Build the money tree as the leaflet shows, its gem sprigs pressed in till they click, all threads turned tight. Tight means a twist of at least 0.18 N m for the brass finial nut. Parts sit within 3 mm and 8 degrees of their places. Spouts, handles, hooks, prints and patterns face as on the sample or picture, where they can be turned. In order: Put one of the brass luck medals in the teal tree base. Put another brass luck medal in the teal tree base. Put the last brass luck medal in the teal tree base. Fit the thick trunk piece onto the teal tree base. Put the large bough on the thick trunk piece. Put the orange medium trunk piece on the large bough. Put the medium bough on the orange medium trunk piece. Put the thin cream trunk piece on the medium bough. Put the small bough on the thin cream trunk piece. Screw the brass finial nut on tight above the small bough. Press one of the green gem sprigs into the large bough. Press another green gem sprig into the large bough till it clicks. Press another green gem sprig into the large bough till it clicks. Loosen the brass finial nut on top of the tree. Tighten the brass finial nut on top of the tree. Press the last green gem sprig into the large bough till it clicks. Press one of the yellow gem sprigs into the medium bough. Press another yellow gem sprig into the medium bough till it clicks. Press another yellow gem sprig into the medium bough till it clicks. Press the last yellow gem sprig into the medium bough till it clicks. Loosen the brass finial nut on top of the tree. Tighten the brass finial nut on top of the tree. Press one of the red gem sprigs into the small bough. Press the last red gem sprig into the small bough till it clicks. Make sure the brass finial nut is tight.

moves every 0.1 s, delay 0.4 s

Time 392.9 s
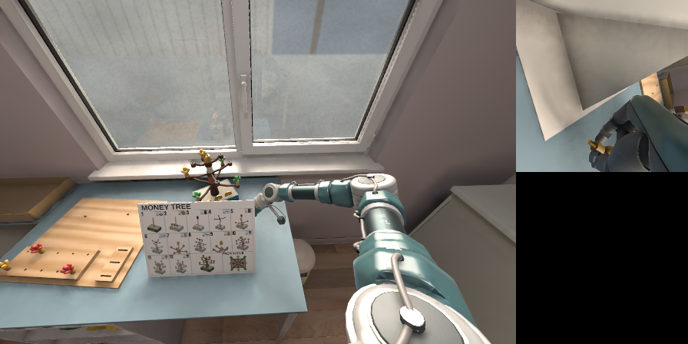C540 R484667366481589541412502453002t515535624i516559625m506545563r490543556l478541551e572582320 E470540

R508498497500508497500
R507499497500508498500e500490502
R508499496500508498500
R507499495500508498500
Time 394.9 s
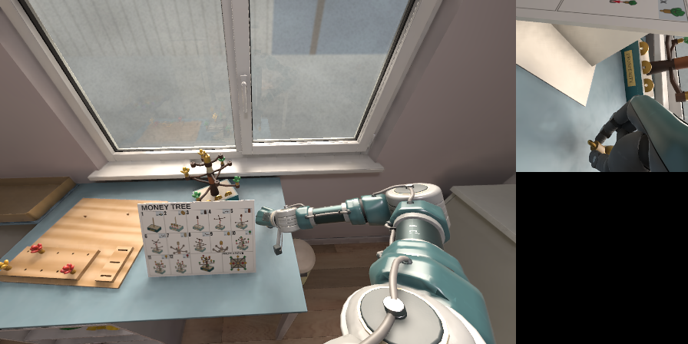C540 R510668359522587544407505537002t515535624i516559625m506545563r490543556l478541551e589581309 E470540

R501509497502502501500e496505501
R500509498502501500500
hold
hold
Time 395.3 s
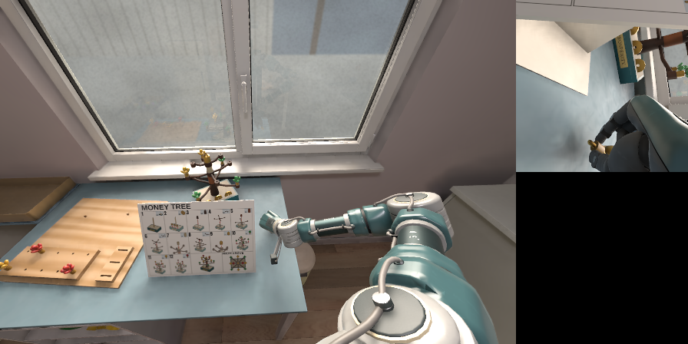C540 R514671357526585546416497553002t515535624i516559625m506545563r490543556l478541551e590585306 E470540

hold
hold
hold
R499500499
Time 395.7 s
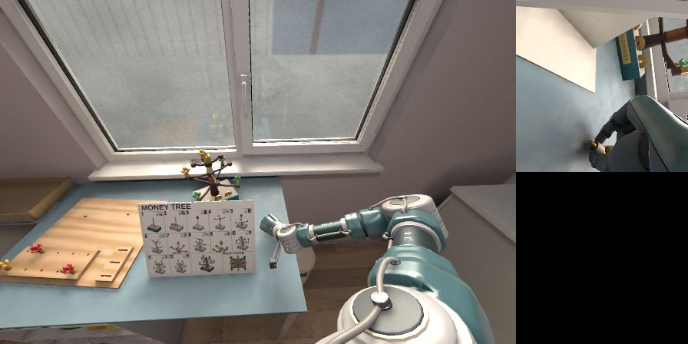C540 R514675357527584548417495555002t515535624i516559625m506545563r490543556l478541551e589587307 E470540

R499501499
R500502499
R500502498
hold
R499501499
R500501499
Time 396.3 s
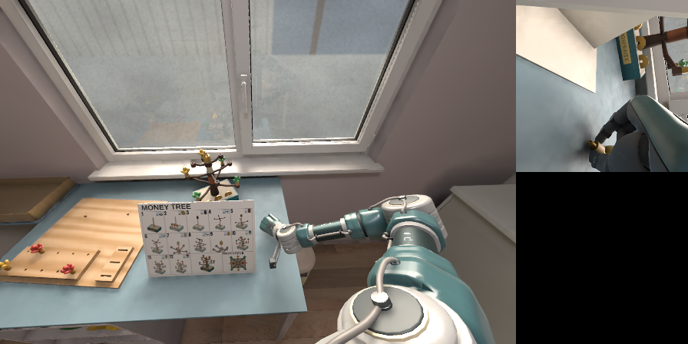C540 R514675357527584548417495555002t515535624i516559625m506545563r490543556l478541551e588587307 E470540

R500499498t502514496
hold
hold
hold
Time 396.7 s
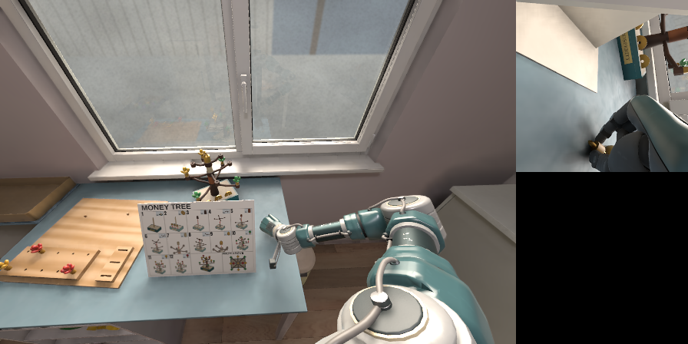C540 R514676357527584548417495555002t515535624i516559625m506545563r490543556l478541551e588588307 E470540

hold
hold
Rt502511497i502489497
Rt501504499i501496499
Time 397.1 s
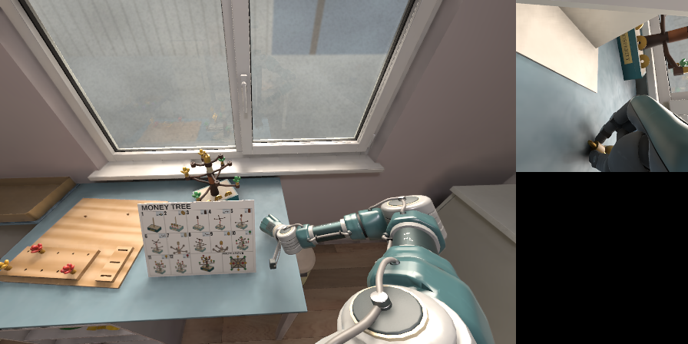C540 R514675357527584548417495555002t515535624i516559625m506545563r490543556l478541551e588588307 E470540

Rt500499500i500501500
Rt500499500
Rt500498500i499502500
Rt500498500i499502500
Rt500494500i499506500m500500502r500499501l500499501
Rt500489500i500511500r500499502l500499504
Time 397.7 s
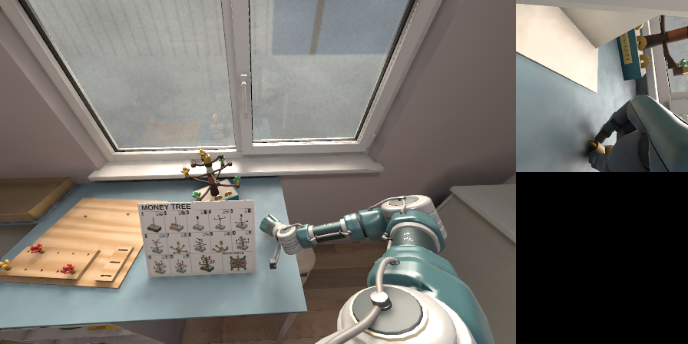C540 R514675357527584548417495555004t515534625i516560626m506545563r490543556l478541551e588588307 E470540

R499499499t500487500i500512500m500499507r500498506l500499503
Rm500499504r500499504l501499506
Rm500500506l501499504
Rm500500505r500498503l501499504
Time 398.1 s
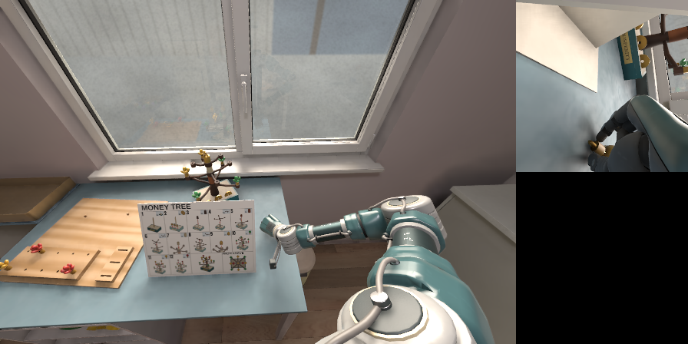C540 R514676357527584548417495555010t515530625i515564626m507545564r490542556l478541552e588588307 E470540

Rm500500505r500498503
Rr500499503
Rr500500502l500500501
hold
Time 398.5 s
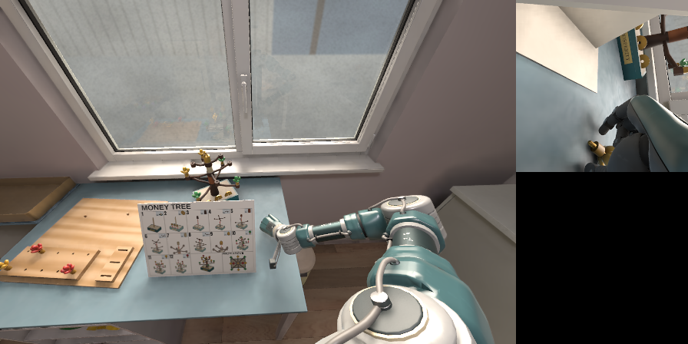C540 R514675357527584548417495555025t514519625i515575626m506544569r490541561l478540557e588588307 E470540

R500498499r500501501
R500491499498500501500r500501501
R500484500495499502500r500501501
R501482501491499504500
R502482503488499505500
R503486504486499507500
